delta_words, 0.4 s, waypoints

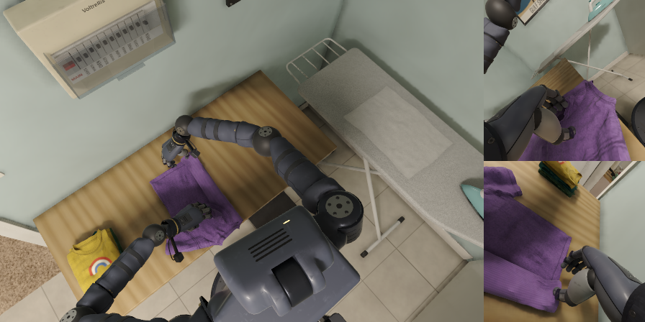R -247 1212 503, 16 98 9, -87 18 -47, 42, tips 15 18 124, 21 75 125, 4 75 126, -12 76 122, -28 77 109. L -145 1208 257, 23 96 17, -77 28 -57, 42, tips 15 -18 125, 21 -75 125, 4 -75 125, -13 -76 122, -28 -78 109. Base. Camera 1266, 0 92 38, 100 0 0

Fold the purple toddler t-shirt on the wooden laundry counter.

R left 56 up 61 near 54 tipnear 4 cw 11 tipleft 5 open 1t500500500i500500500m500500500r500500500l499500500 L left 77 up 63 near 56 tipnear 6 cw 7 tipleft 9 close 1t500500499i500501500m500500500r500500499l500500500 B500500500
